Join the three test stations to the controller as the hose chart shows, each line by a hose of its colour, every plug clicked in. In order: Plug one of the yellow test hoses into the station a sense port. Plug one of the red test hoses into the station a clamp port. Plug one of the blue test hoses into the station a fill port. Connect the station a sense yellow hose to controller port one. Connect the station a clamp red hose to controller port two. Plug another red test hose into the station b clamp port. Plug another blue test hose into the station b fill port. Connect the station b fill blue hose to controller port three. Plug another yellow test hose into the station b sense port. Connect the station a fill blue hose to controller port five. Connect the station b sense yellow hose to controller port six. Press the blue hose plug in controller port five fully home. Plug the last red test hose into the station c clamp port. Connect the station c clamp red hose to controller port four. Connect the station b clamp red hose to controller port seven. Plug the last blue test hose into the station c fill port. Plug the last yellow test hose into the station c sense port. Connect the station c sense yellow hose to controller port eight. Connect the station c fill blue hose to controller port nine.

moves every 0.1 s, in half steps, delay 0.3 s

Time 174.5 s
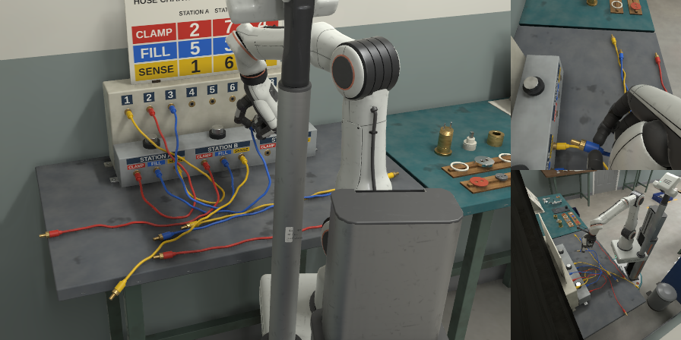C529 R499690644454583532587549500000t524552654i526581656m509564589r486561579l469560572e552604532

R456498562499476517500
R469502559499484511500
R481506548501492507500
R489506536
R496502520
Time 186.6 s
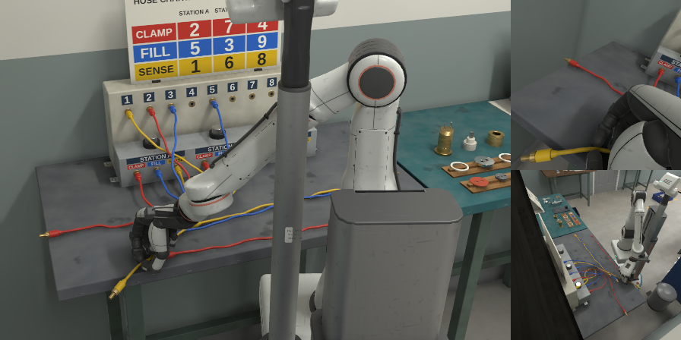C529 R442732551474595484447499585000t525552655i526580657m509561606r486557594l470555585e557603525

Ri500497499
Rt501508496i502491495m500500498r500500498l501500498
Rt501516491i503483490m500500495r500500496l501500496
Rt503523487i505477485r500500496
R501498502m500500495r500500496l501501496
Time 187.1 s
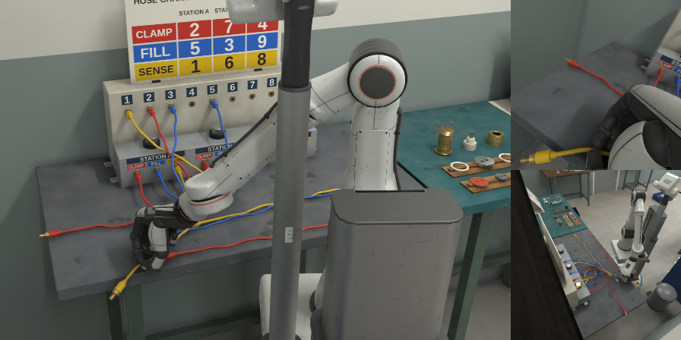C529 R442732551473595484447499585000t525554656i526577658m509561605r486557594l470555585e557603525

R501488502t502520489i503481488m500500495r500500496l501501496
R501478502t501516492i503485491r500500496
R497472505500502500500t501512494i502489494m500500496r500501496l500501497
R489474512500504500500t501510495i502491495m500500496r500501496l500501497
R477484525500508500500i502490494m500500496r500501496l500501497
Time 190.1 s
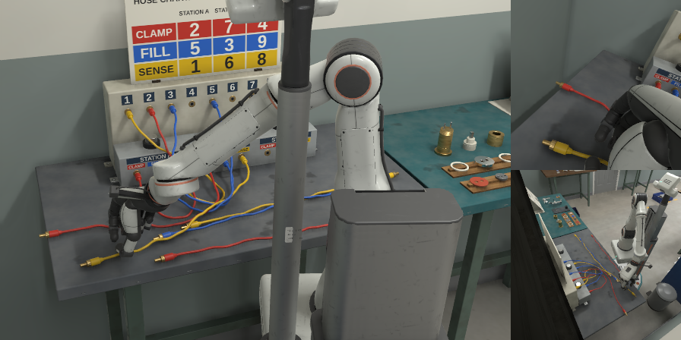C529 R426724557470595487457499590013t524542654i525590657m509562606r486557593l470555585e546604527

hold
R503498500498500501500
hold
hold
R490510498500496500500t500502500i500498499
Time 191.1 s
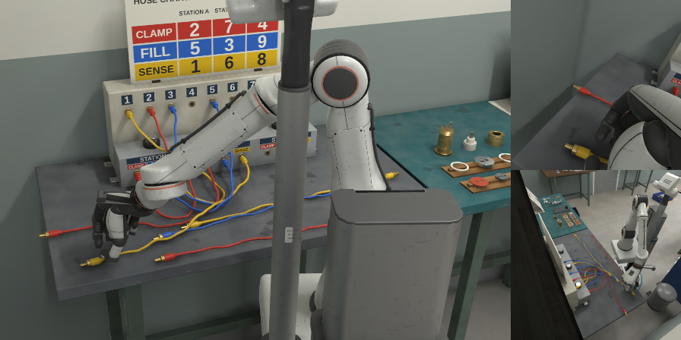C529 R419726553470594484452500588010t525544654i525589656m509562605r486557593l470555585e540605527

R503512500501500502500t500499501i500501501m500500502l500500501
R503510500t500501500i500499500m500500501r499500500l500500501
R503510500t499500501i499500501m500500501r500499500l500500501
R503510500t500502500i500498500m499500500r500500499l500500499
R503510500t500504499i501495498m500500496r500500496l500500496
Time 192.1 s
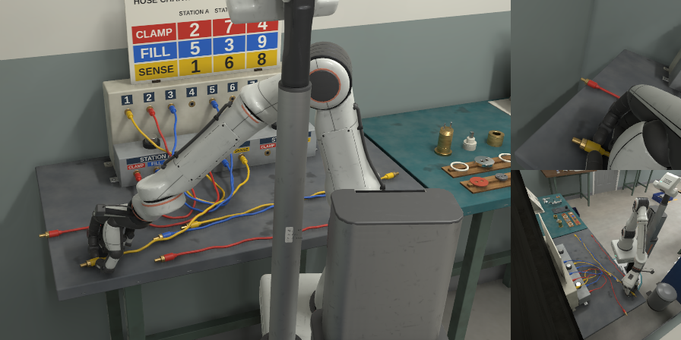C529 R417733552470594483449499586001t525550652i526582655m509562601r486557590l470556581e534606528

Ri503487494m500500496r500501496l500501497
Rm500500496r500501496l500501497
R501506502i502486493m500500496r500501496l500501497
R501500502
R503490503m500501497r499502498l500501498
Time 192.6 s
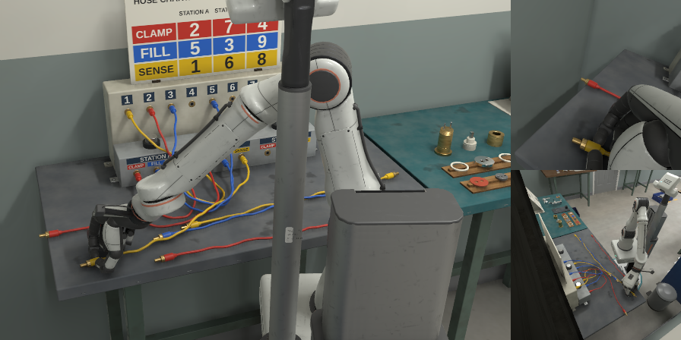C529 R417733552470594483449499586000t525551652i526581655m509562595r486558584l470558576e533606528

R503476503
R506460500500504500500t502513495i503487494m500502498r499502499
R514450498497510497500t501509497i502491496r500502499l500500499
R524446497493518495500t501506498i501494497m500501499
R533452495490526495500t501508497i501492496
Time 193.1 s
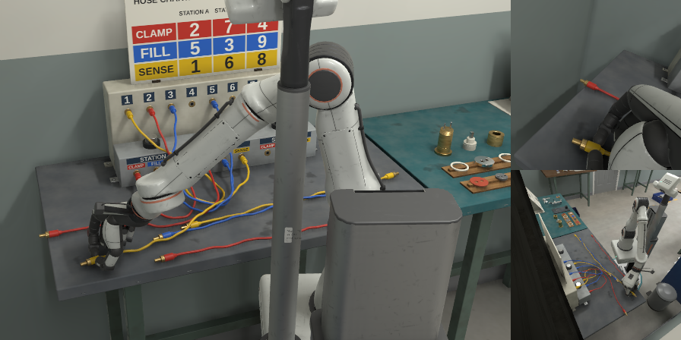C529 R417731553470594483449499586000t525551653i526581655m509563589r486560580l469560572e535606528

R539456493488532495500t501510496i501490495l501500500
R542458493485534495500t502512495i502488494m500500501
R547458502485534495500t502514494i502487493l501500501
R550456518485534495500t502515493i503486492
R555454532485534495500
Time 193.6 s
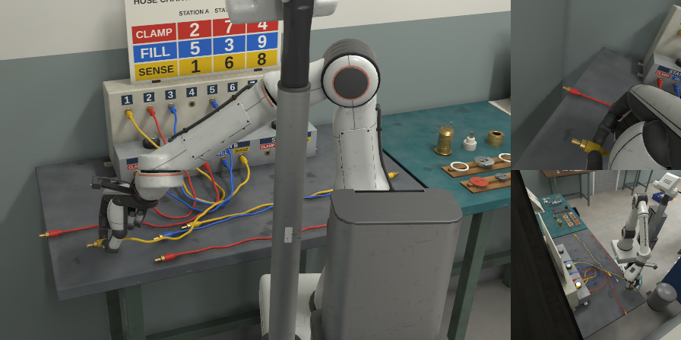C529 R423718552469594483467506594001t525551654i526581656m509564588r486562579l468560571e546604526

R558454542485534495500t502517493i503484492
R561452545485534498500
R562452547486534499500
R563452548486536499500
R562454547486534499500
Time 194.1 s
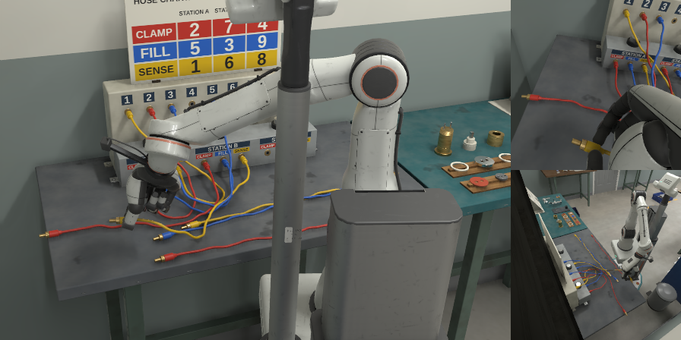C529 R436706557465592481500520598000t524552654i526581656m509564589r486562579l469560572e559603525

R559454546487534501500
R562452547489534502500
R565452547489536502500
R563452548489536502500
R560460554488534505500
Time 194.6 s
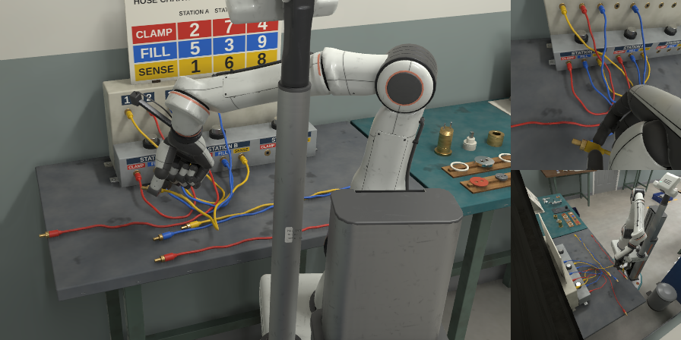C529 R452693569458589481529533590000t524552654i526581656m509564589r486562579l469560572e570604521

R557472565490530504500
R554484577491528505500
R553494591493528504500
R552498598494528505500
R550500597494528505500
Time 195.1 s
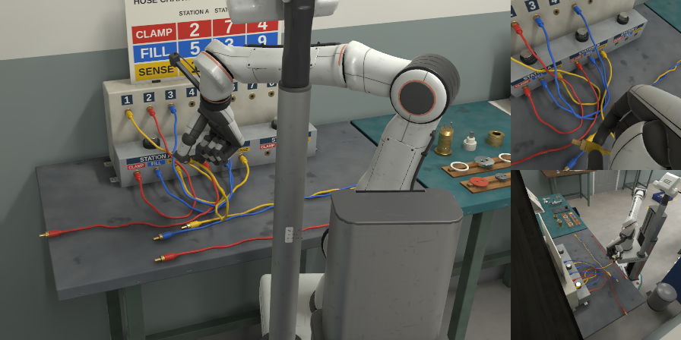C529 R467682584448584486553545572000t524552654i526581656m509564589r486562579l469560572e576606514

R552500596494528505500
R552500596495526507500
R552500596497526505500t503516492
R550500594498528507500
R547502597498528507500
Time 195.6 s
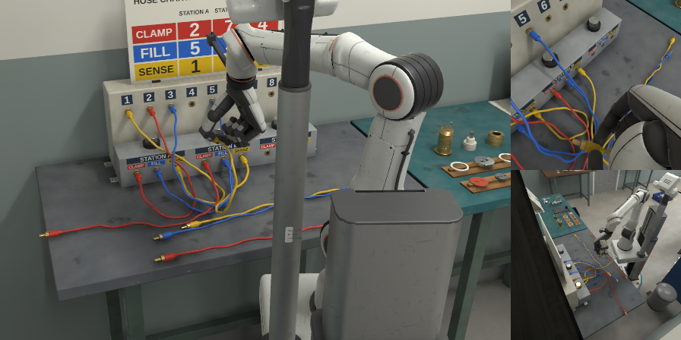C529 R480681609440580493566554553000t524552654i526581656m509564589r486562579l469560572e566604514

R543506598498526507500
R534510600498522507500
R524518601500516506500
R514522602500512503500
R510524603501510502500
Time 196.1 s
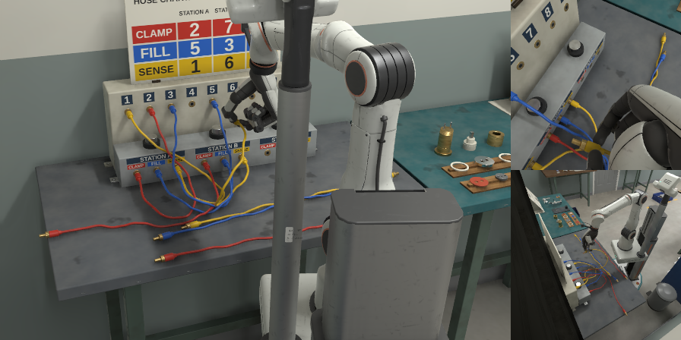C529 R492682635435576504572561534000t524552654i526581656m509564589r486562579l469560572e556603525

R504522592503510503500
R496516575
R492510555
R490506538503502500500
R493502519
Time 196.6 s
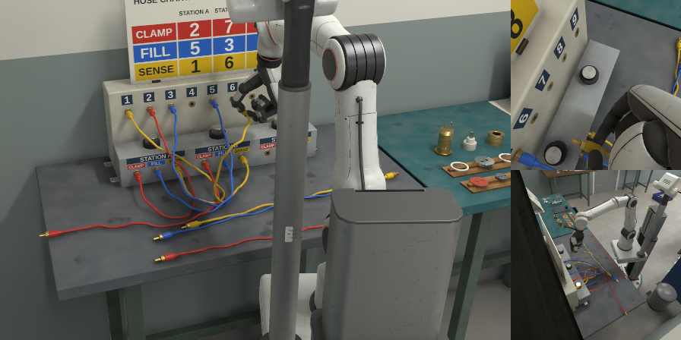C529 R495688663433573509573564525000t524552654i526581656m509564589r486562579l469560572e549606547

hold
Rt503515493i503485492
Rt503510495i502489495m500500499l500500499
Rt502507497i501493497
hold
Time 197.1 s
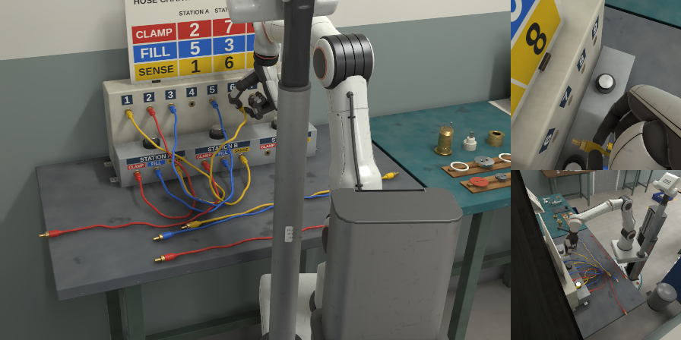C529 R493690673433573511573564524000t524552654i526581656m509564589r486562579l469560572e546609555

Rl501500501
R502496496
hold
hold
hold
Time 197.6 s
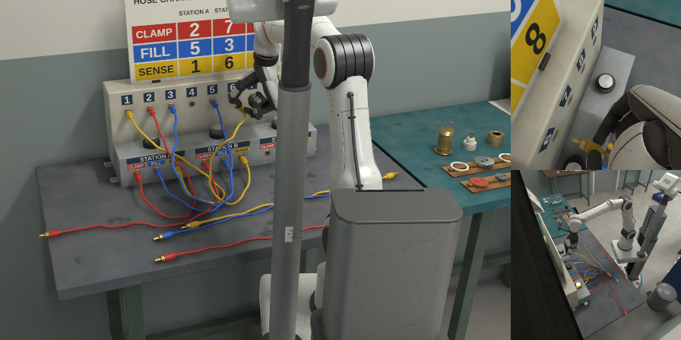C529 R493690672433573511573564524000t525551654i526582657m509564588r486562579l468560571e546609555

R495496510501496502500
R492496521501492502500
R493496522
R496498517t501508496i502491495m500500501
R496496511503500500500t501507497i502492496
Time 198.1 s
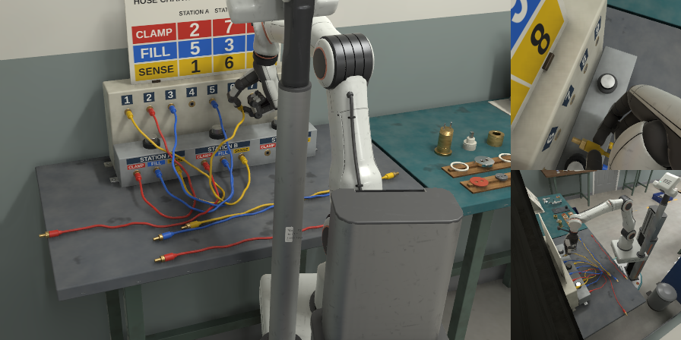C529 R492689674432573511572564526000t525551654i526582657m509564588r486562579l469560572e546609556

R496498511t501509496i502490495
R497496508t501507497i501492496
R498498507
hold
hold
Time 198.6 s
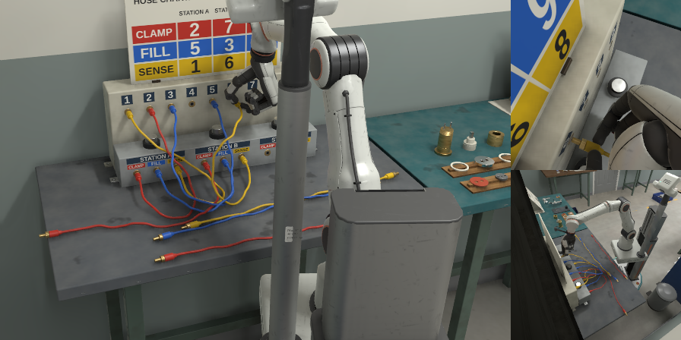C529 R490689678432573510572564528000t525551654i526582657m509564589r486562579l469560572e544611560

hold
R500496506t501509496i502491496
R495496512i502491495
R492494518500500500500t502511495i502489494
R487494519t502513494i502487493
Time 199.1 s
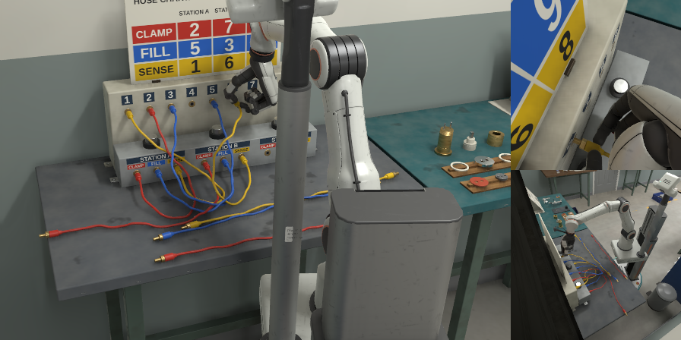C529 R490689679432573510572564528001t525551654i526582657m509564589r486562579l469560572e544612561

R487494519500500500500t503515493i503485492
R489494515t504516492i503484491
R489494512t504518491i504481490
Rt504520490i504479489
Rt505520490
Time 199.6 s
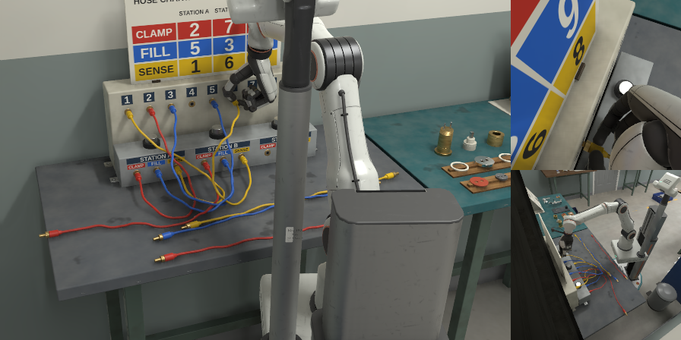C529 R489689683432573510573564527000t523552653i526582656m509564589r486562579l469560572e542614565

Ri504479488
hold
hold
R498496501
R505496496500500500500t503513493i501484491
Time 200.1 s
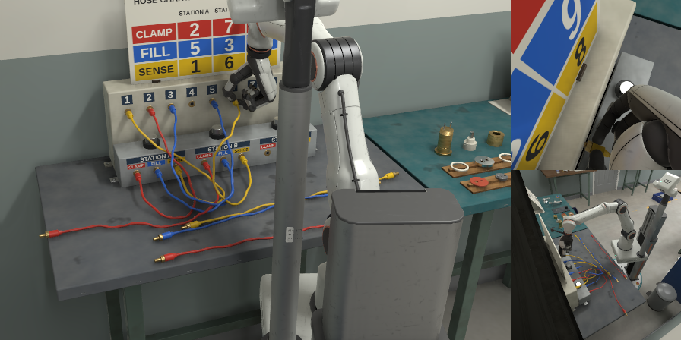C529 R488689683432573510573564526000t522554653i527582657m509564589r486562579l469560572e542614566

R505498496t501505498i500494498
Rt499500500i500501500
Rt500499500i501502500
Rt500498500i500503500
Rt500498500i500502500
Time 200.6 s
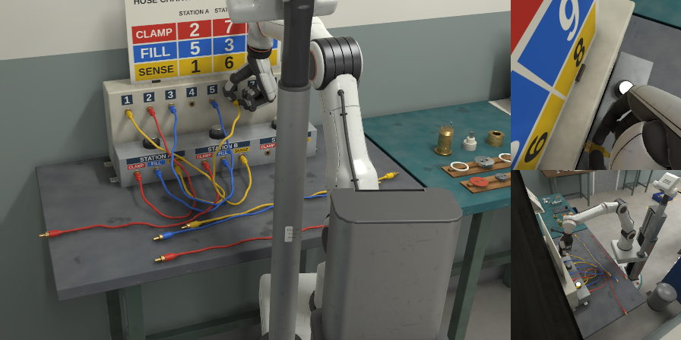C529 R489689683432573510573564526000t522553654i527582657m509564589r486562579l469560572e542614565

Rt500496500i500504500
Rt500496500
Ri500502500m500500501r500500501l500500501
Rt501498500i499500500m500499507r500500504l500499502
R502496496i498500500m500499508r500497508l501497507
R505500488t501499501m500500508r500496510l502495507
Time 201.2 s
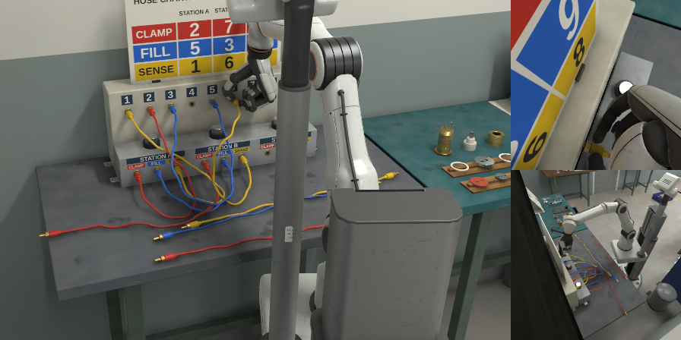C529 R489689683432573510573564526006t522548654i527587657m509564589r486562579l469560572e542614565

R508502479503500500500t501499501m500500508l501498507
R510502475m500499507r500500503
R509502474t501500500m500500503r500500503l500501504
R507502483m500499502
R505500493500502500500m500499502l501500502
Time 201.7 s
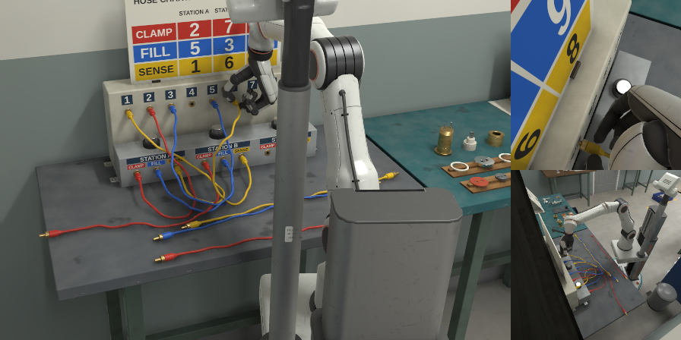C529 R490689681432573511573564526008t523546655i525588657m509563600r486558590l470555580e543613563

Rr500499501
Rt500503500i500497500r500499501
Rt500505500i500495500
Ri500495500
Rt500503500i500494500
